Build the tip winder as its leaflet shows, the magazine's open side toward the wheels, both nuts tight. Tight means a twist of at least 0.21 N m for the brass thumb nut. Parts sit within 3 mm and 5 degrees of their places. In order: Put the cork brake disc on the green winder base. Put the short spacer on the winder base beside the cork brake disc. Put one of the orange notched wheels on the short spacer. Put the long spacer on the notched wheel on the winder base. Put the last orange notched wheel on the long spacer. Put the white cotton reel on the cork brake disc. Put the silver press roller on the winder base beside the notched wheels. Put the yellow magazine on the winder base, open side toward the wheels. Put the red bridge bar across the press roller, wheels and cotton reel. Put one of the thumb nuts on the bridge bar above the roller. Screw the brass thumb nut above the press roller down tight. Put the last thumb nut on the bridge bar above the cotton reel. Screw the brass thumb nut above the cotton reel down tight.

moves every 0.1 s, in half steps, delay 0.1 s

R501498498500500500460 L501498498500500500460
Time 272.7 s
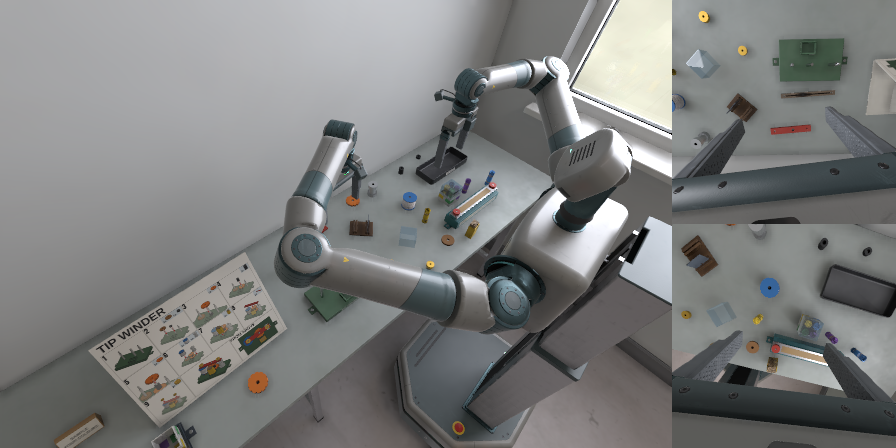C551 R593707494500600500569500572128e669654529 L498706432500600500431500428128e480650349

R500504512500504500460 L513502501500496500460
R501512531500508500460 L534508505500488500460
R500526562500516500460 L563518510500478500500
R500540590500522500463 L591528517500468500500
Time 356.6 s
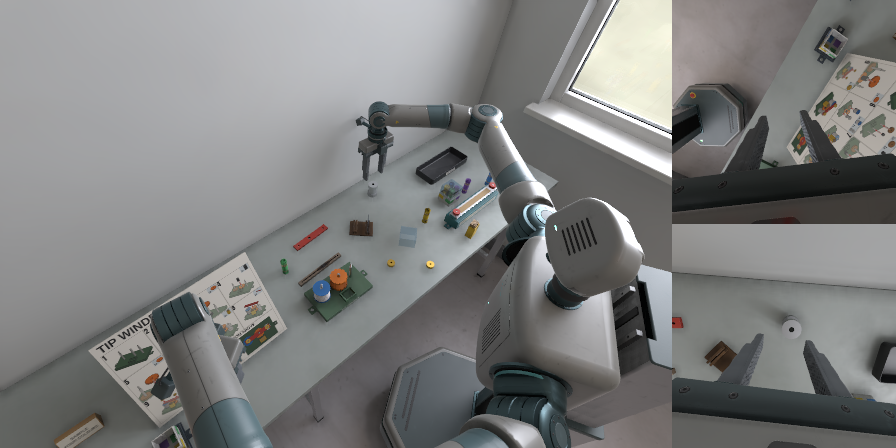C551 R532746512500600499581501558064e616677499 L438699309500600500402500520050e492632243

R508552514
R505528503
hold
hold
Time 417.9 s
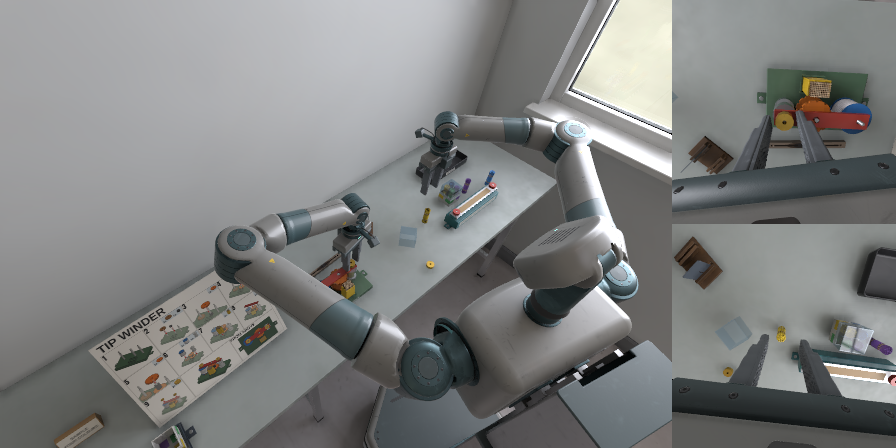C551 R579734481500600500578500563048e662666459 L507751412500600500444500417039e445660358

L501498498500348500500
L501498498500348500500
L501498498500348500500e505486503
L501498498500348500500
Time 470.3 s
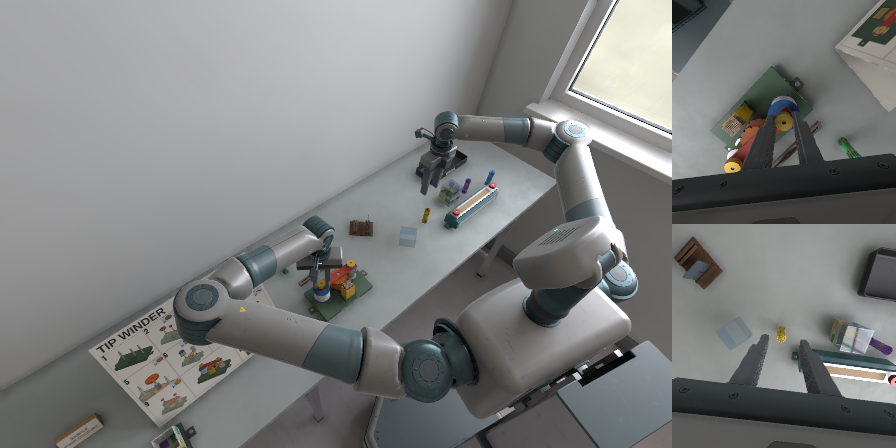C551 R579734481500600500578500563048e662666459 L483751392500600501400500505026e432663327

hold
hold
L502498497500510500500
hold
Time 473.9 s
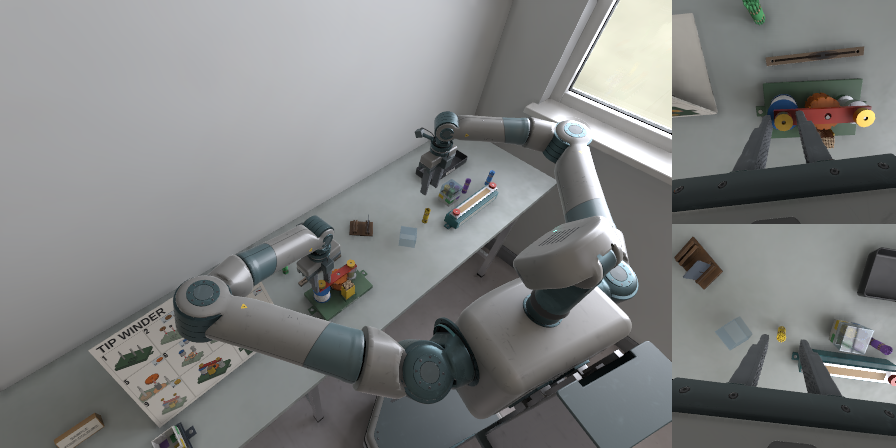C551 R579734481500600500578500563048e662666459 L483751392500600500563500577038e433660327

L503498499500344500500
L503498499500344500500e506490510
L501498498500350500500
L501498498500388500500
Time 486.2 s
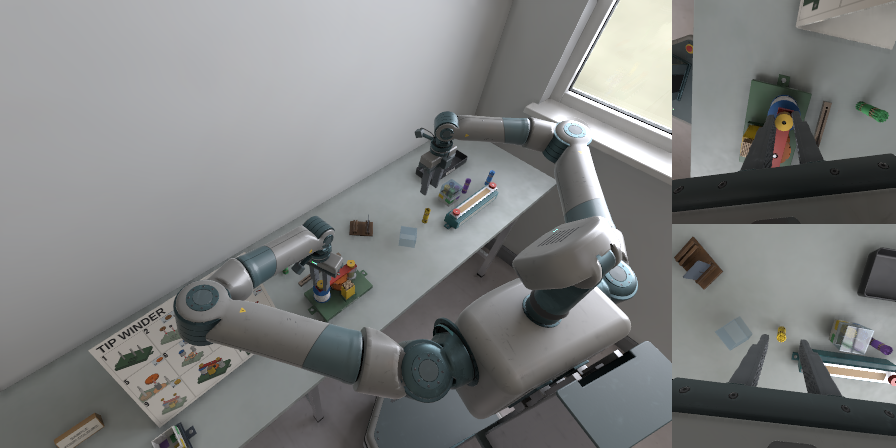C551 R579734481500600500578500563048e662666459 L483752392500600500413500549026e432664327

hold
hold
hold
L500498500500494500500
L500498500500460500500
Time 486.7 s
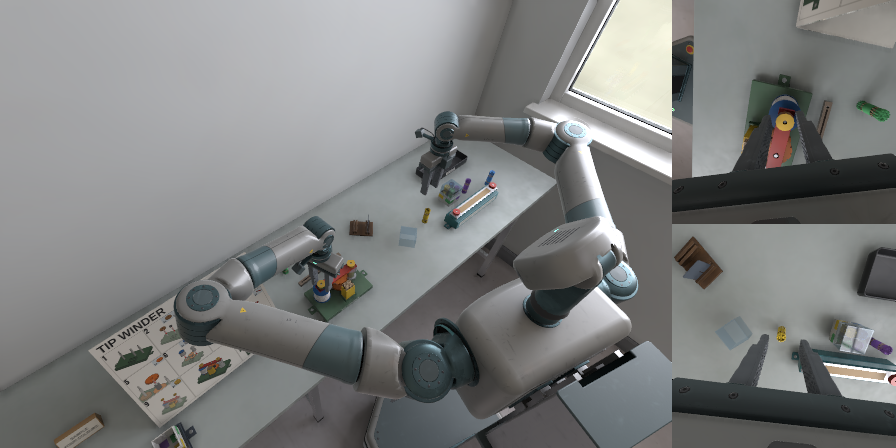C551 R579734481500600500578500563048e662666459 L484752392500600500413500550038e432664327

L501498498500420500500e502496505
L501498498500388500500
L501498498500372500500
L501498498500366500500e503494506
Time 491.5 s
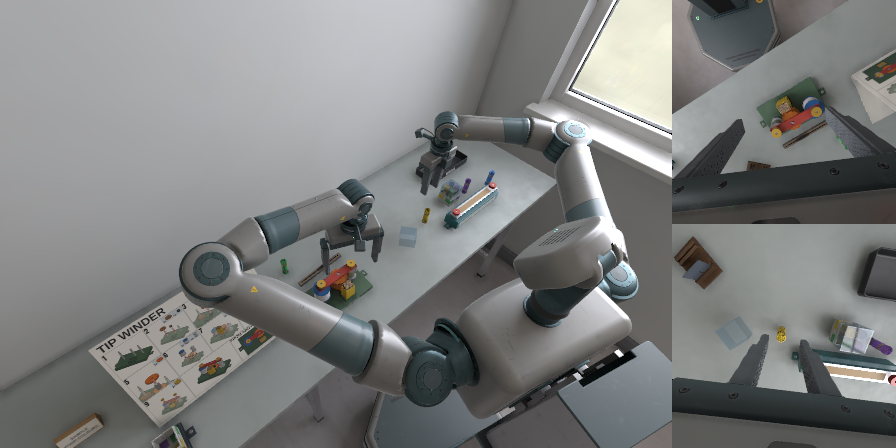C551 R579734481500600500578500563048e662666459 L506715388500600500404500470128e441640333

hold
hold
hold
hold
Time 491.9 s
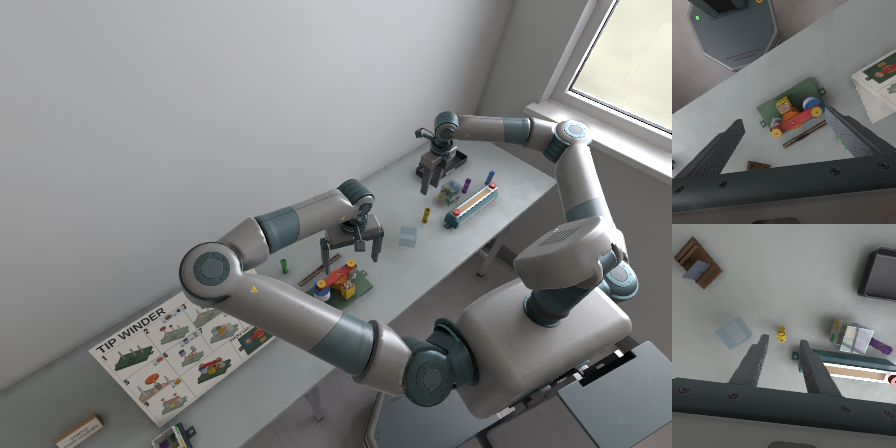C551 R579734481500600500578500563048e662666459 L506715388500600500404500470128e441640333

done
